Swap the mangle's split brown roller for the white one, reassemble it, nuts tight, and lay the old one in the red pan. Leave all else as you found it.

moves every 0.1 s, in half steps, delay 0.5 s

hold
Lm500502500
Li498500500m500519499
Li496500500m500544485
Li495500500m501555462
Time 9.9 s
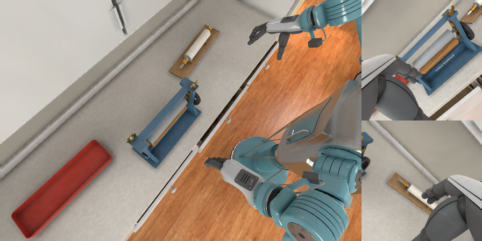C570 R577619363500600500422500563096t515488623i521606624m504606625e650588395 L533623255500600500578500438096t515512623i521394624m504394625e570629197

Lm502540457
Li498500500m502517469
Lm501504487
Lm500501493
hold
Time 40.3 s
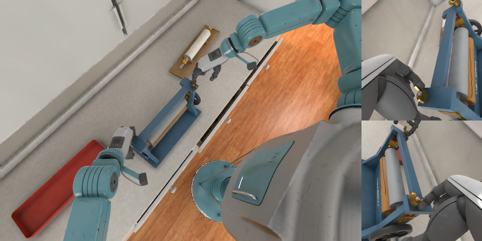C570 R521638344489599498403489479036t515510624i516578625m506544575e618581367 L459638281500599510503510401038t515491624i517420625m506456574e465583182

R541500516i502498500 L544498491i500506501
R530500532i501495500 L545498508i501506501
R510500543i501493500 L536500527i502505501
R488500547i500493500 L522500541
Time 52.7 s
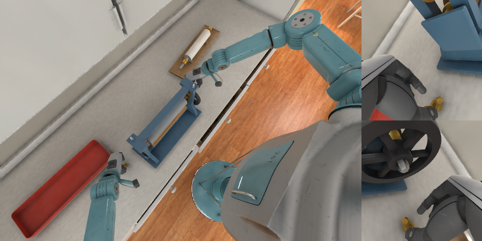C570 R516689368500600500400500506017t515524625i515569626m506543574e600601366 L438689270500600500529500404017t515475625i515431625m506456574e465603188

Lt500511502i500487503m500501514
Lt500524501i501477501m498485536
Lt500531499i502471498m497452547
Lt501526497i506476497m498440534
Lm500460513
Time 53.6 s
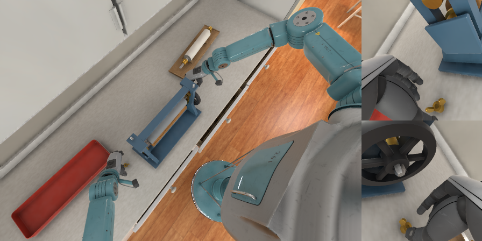C570 R516688368500600500400500506016t515525625i515569626m506543574e601600366 L438687270500600500529500404072t515502626i517403626m503428621e465603188

Rt499489502i500513502m499502516
Rt499476501i502525501m498520539
Rt500468499i503527499m498543547
Rt501473497i502523496m499552532
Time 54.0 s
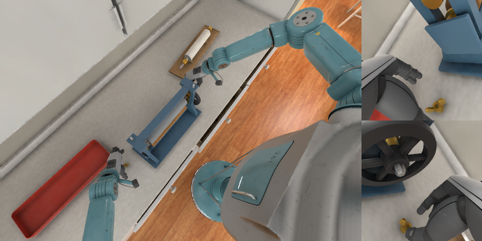C570 R516688367500600500400500506016t515525625i515569626m506543574e601600366 L438687270500600500529500404096t515512623i521396625m504394625e465603188

Ri504513497m500542512
Rm500525501
hold
hold
hold
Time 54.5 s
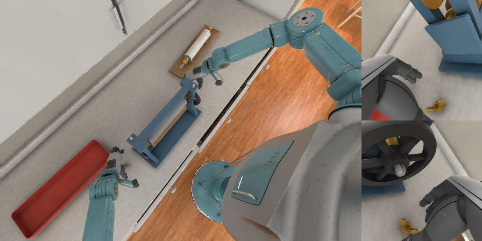C570 R516688367500600500400500506059t515503626i517593627m504561614e601600366 L438687270500600500529500404096t516512623i521396625m504394625e465603188

R498458494500508500500t500508501i500493501m500497499 L505458504500492500500t500497501i500503501m500503500
R495414486500516500500t500514501i500487501m500491499 L512414509500484500500t500492501i500509501m500509500e497454477
R492390483500520500500t500516501i500485501m500488500 L513390510500480500500t500489501i500511500m500512500e497446477
R494394482500520500500t500513500i500488500m500487500 L515394509499482498500t499488500i500510499m500512500e500452480
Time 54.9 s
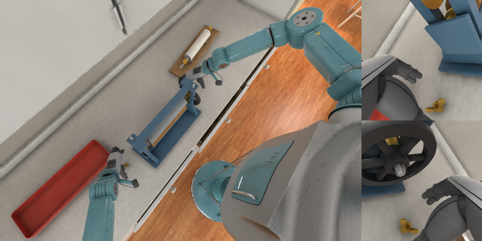C570 R516688367500600500400500506096t515488623i521606624m504605626e601600366 L438687270500600500529500404096t516512623i521396625m504394625e465603188

R492396483499520498500t499513500i500488500m500487500 L516396511500482500500t499489500i500509499m500512500e501458484
R493396485499520498500t499514500i500488500m500488500e508452501 L516396511500480500500t500489500i500512500m500512500e501458489
R494396482500518500500t500507500i500489500m500488500e504450499 L516396511500480500500t500487500i500513500m500512500e502458493
R494394482500518500500t500504500i500495500m500489500 L516396511500480500500t500488500i500511500m500512500
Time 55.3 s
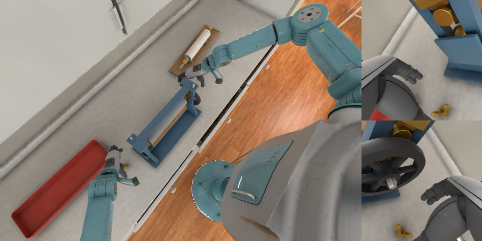C570 R515679366500600500401500511090t516495624i521598625m504602625e603597367 L439679271500600500534500406095t516509624i521400626m504397625e464598186

R491400479500520500500t500502500i500496500m500495500 L517400512499482498500t500491500i500505500m500505500
R490408475500520500500t500503500m500496500 L522408516499482498500t500498500i500503500m500505500
R485426461499518498500t500499500i500499500m500500501 L533426523500480500500t500498500
R479446448499518498500t501505499i500496499m500497499e459464489 L546446533500480500500t500497500i500504500e500466536
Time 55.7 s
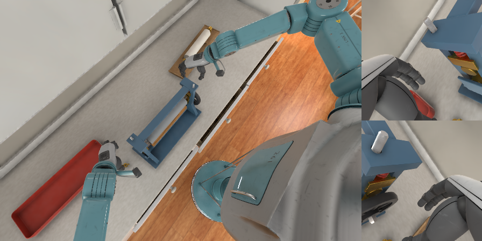C570 R514657363500600500403500526056t515512624i521582625m504585625e607588368 L443657273500600500547500412065t515494624i521414625m504413625e465589182

R472472431500518500500t500502500i501500500m500499500e442468484 L560472542500482500500t500499500i500501500e499468557
R467492419500520500500t500506500i500497500m500498500e428476480 L572492550499482498500t500499500
R466510415500520500500t500500501i500502500m500500501e419484474 L576508552500482500500
R469520421500518500500t500499500 L571520549500482500500i500499500
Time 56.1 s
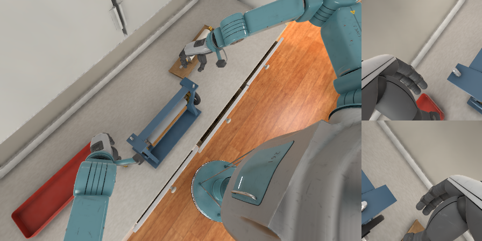C570 R512636358499600500408499539043t515517624i521575625m504576625e606579367 L446636275500600500559500419044t515482625i521424625m504423625e465581183

R480536445500514500500i500502500 L549538533500484500500
R489550473500512500500 L524548517500486500500
R497554492500508500500 L508552504
R499544498t500503500i500498500m500496499 L503546500t500497500i500502500m500503500
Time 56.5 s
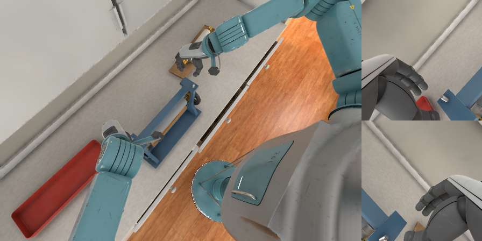C570 R507629345500600500414500551038t515520624i521573625m504574625e595572364 L458629283500600500569500428040t515481625i521427625m504426625e465574193

R500528500t500505500i500496500m500494499 L500530500t500495500i500505500m500505500
Ri500496500 Lt500495500m500505500
R500502500t500504500i500496500m500496500 L500502500500498500500t500495500i500505500m500505500
Rt500504500i500496500m500496500 Lt500495500i500505500m500505500
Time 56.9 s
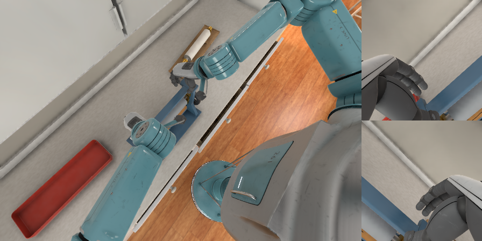C570 R503636333500600500421500561040t515519624i521574625m504574626e582574359 L469635291500600500577500437040t515481625i521426625m504426625e465576206

Ri500496500m500496500 Lt500495500i500505500m500505500
Rt500504500i500496500m500501500 Lt500495500i499500500m500500499
Rt500499500i500496500 Lt500492498i500504499m500503499
Rt500503500i500498500m500498500 Lt501483495i500510497m500506498
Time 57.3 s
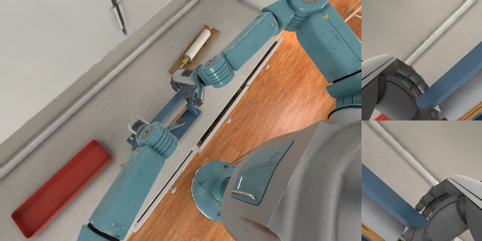C570 R502642333500600500421500562032t515523624i521571625m504569625e580577360 L469642291500600500578500437032t515477625i521430625m504430625e464579207

Rt501512497i500493498m500495499 Lt502477492i500516495m500509497
R500498500t502521494i499488496m500492498 L498496501i499515495
R500492500t502524492i499486495m500492497 L500490500t502477492i499516495m500510497
R500478500i499485495m500491497 L500478500
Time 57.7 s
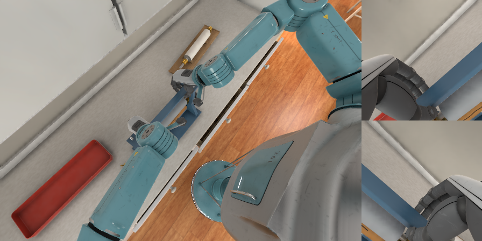C570 R502642333500600500421500562026t515526625i521567625m504567625e580577360 L469642291500600500579500438026t515473625i521433626m504433625e464579207

R500462500 L500462500e502478493
R503446500 L500446500e504468492
R503430500 L502430499e507460492
R516436488 L515436486
R543462467e517470499 L541460465
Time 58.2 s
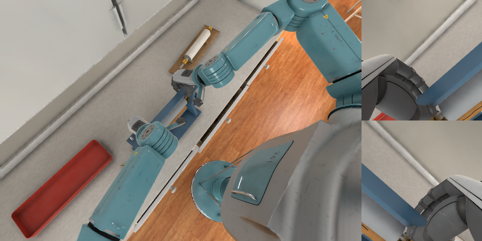C570 R502642333500600500421500562023t515528624i521565625m504566625e580577360 L469642291500600499578500438023t515471624i521434625m504433625e464579207

R566492448e517484502 L565492447
R576514441e511492501 L575514439501500502500
R569536446 L567536446
R554556458 L551556458
